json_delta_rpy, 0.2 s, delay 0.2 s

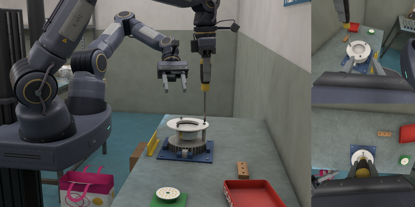R 512 21 247, 5 0 -100, 14 -99 0, 29. L 404 130 183, 22 -79 -57, -96 -27 0, 52. Base. Camera 543 -1013 415, -17 95 -24, 98 18 0

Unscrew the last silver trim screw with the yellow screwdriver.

{"right": {"position": {"x": -0.3, "y": 0.1, "z": -0.3}, "rotation": {"roll": -0.1, "pitch": 0.0, "yaw": -25.5}, "grip": 0.00}}
